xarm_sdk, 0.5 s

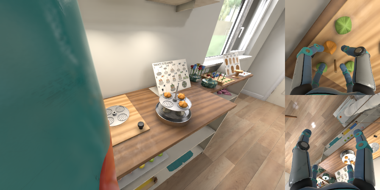R 412 -74 550, 0 0 -100, 0 100 0, 126, tips 0 -73 123, 72 0 123, 0 72 123, -72 0 123. L -14 755 79, -1 0 -100, 100 -3 -1, 61, tips 0 37 123, 37 0 123, 0 -37 123, -38 0 123. Base. Head 60 32. Camera 120 78 471, 42 74 -53, 87 -50 0
right.set_servo_cartesian([411.8, -73.6, 550.3, 180.0, -0.1, -180.0])
right.set_gripper_position(850)
right.move_thumb(0.0, -72.6, 123.2)
right.move_index(72.4, 0.0, 123.3)
right.move_middle(0.0, 72.4, 123.3)
right.move_ring(-72.4, 0.0, 123.3)
left.set_servo_cartesian([-13.6, 755.2, 78.7, -179.3, 0.1, 88.3])
left.set_gripper_position(410)
left.move_thumb(0.0, 37.3, 122.8)
left.move_index(36.9, 0.0, 123.0)
left.move_middle(0.0, -36.9, 123.3)
left.move_ring(-37.7, 0.0, 122.8)
base.move(0.0, 0.0, 0.0)
head.move(60.0, 31.9)

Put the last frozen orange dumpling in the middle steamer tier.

right.set_servo_cartesian([411.8, -73.5, 550.3, 180.0, -0.2, -180.0])
left.set_servo_cartesian([-15.8, 767.0, 37.2, -179.6, -0.3, 88.8])
left.set_gripper_position(373)
left.move_thumb(0.0, 35.4, 123.4)
left.move_index(35.1, 0.0, 123.2)
left.move_middle(0.0, -35.0, 123.4)
left.move_ring(-35.1, 0.0, 123.4)
head.move(59.9, 31.9)
